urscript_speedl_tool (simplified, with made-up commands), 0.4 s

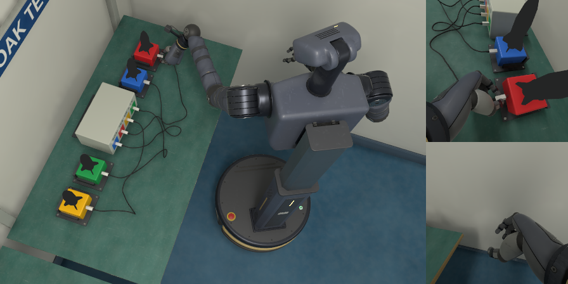R 411 1492 1082, -60 76 24, 37 1 93, 23, tips 15 21 125, 15 73 125, 6 44 74, -10 40 66, -21 40 59. L -154 1586 1123, -53 71 46, 23 -40 89, 1, tips 16 -36 123, 16 -58 125, 7 -46 62, -10 -43 56, -22 -42 51. Base. Camera 1635, 5 91 40, 100 -5 0

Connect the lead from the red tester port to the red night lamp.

right: speedl(in_tool([0.000, 0.000, 0.000, 0.00, 0.00, 0.00]), a=5)
right: rq_move(194)
right: set_thumb([0.000, 0.000, 0.000])
right: set_index([0.000, 0.000, 0.000])
right: set_middle([0.000, 0.000, 0.000])
right: set_ring([0.000, 0.000, 0.000])
right: set_little([0.000, 0.000, 0.000])
left: speedl(in_tool([0.006, -0.001, 0.003, -0.17, -0.01, -0.15]), a=5)
left: rq_move(255)
left: set_thumb([0.004, -0.027, -0.013])
left: set_index([0.005, 0.027, -0.016])
left: set_middle([0.000, 0.000, 0.000])
left: set_ring([0.000, 0.000, 0.000])
left: set_little([0.000, 0.000, 0.000])
set_base([0.000, 0.000, 0.000])
